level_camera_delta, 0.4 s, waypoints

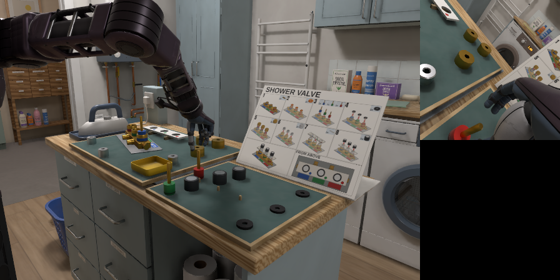R -36 262 897, 0 100 0, 49 0 87, 44, tips 12 11 105, 20 67 105, 5 68 105, -9 33 56, -18 32 50. Base. Camera 372, 0 27 96, 100 0 0

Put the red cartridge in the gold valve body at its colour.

R501574500500500500501t500500500i500500500m500500500r500500500l500500500 B500500500
